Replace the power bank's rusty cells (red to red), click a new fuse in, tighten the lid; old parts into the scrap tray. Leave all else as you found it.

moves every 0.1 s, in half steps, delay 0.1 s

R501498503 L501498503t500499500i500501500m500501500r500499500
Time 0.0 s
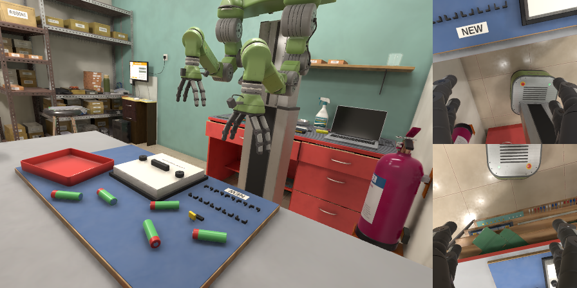C516 R474523497500600500565500424126t518426647i518574647m482574647r482426647e508488560 L527543415500600500435500576126t518574647i518426647m482426647r482574647e567496478

R497498501500506500500t500506500i500494500m500494500r500506500 L493494508500516500500t500494500i500506500m500506500r500494500
R490498497499516502500t500512500i500489500m500489500r500511500 L483488516501538498500t500488500i500512500m500512500r500488500
R485498494499522502500t500511500i500489500m500489500r500511500 L472484523501556498500t500489500i500512500m500512500r500488500
R483498493499524502500t500509499i500489499m500489499r500511499 L465482527501566498500t500491500i500511500m500511500r500489500
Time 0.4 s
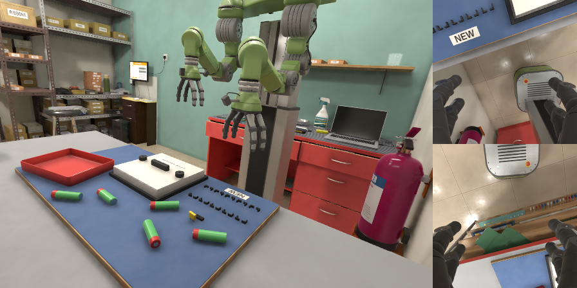C516 R473523496500600500560500420115t518435647i518565647m482565647r482435647e508489559 L524541417501600500450500587114t518565647i518435647m482435647r482565647e567496478

R483500493499526502500t500506500i500489500m500489500r500511500 L465480527501570498500t500494500i500511500m500511500r500489500
R484498491496528503500t500505500i500489500m500489500r500511500 L465480527501570498500t500495500i500511500m500511500r500489500
R484496491496528503500t500506500i500488500m500488500r500512500 L467480528501570498500t500495500i500511500m500511500r500489500
R481496492499528502500t500507500i500489500m500489500r500511500 L466480529501570498500t500493500i500511500m500511500r500489500e489486503
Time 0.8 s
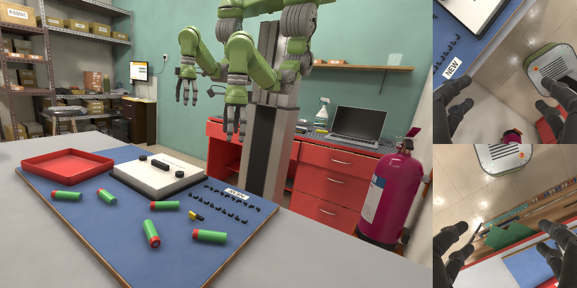C516 R469523494498600499542500409094t518443647i518553647m482553647r482447647e506490557 L516537422503600500500500600093t518557647i518448647m482448647r482552647e564495478

R481498492501530503500t500508500i500489500m500489500r500511500 L466480529501568498500t500492500i500511500m500511500r500489500
R481498492498530504500t500508500i500488500m500488500r500512500 L464482528501568498500t500492500i500511500m500511500r500489500
R482498491498528504500t500508500i500488500m500488500r500512500 L465482527498570499500t500491500i500512500m500512500r500488500
R482496491498528504500t500509500i500488500m500488500r500512500 L467480528498570499500t500491500i500512500m500512500r500488500
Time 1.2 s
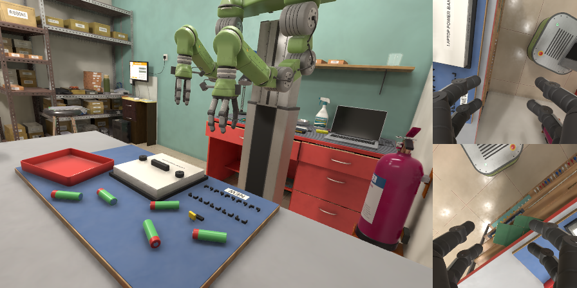C516 R464523492496600499521500402070t518453647i518539647m482539647r482461647e504490554 L509533428504600498550500587071t518548647i518461647m482461647r482539647e562492479

R482498491499530502500t500509500i500489500m500489500r500511500 L467480528498570499500t500491500i500512500m500512500r500488500
R481498492499530502500t500511500i500495500m500495500r500505500 L464480528500570500500t500490500i500506500m500506500r500494500
R481498492501528503500t500512500i500495500m500495500r500505500 L467480528498570499500t500488500i500505500m500505500r500495500
R482496491500530504500t500512500 L467482528498570499500t500491500i500501500m500501500r500499500
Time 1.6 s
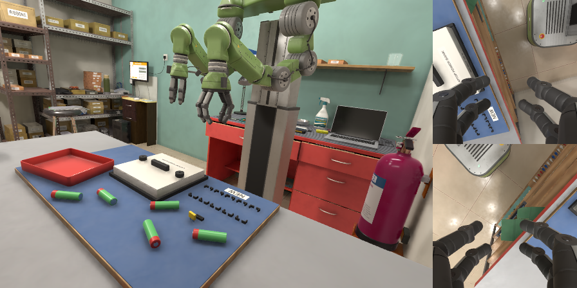C516 R460523490495600500500500400048t518464647i518529647m482529647r482471647e501490550 L501529434502600495587500549048t518536647i518472647m482472647r482528647e559492479

R482496491500528504500t500512497i500479494m500479494r500521494 L467480528498570499500t500487497i500521494m500521494r500479494
R484496491499526502500t500502500i500499500m500499500r500501500 L467480528498568499500t500497500i500501500m500501500r500499500
R485498494499524502500t500500501 L467480528498568499500t500491498i500510497m500510497r500490497
R487498495501522503500t500498501 L466480529499570502500t500502501i500491502m500491502r500509502
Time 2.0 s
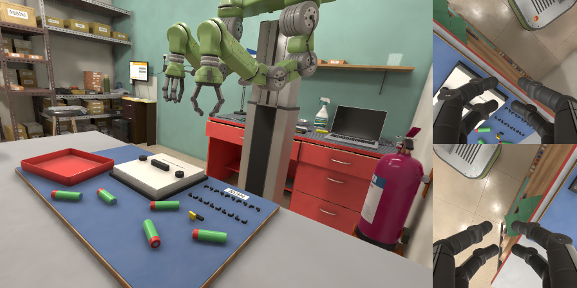C516 R456522487493600501479500402028t518475646i518519645m482519645r482481645e499490547 L493525439500600492600500500027t518525646i518482645m482482645r482518645e555492480

R488498496501520503500 L470482527499564502500
R489496494499518502500 L475486521499552502500
R493498496499512502500 L486490513500534500500
L494494506500514500500
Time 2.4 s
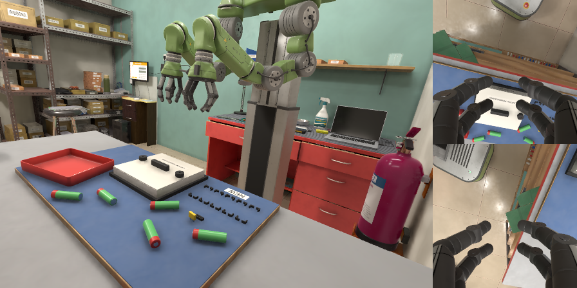C516 R453522486492600503465500406035t518474646i518526647m482526647r482474647e497489544 L487522444496600492590500457035t518526646i518475646m482475646r482525646e552492480

L501498503
R502498501500500500500
hold
R502498501
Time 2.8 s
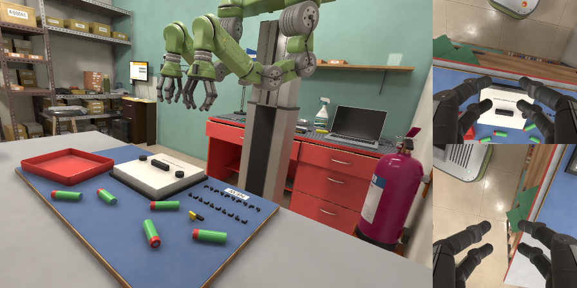C516 R453522486492600503464500407035t518474646i518526647m482526647r482474647e497489544 L486522444496600493589500454036t518526646i518475646m482475646r482525646e551492480

hold
hold
R504498502 L504498502
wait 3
B501500501
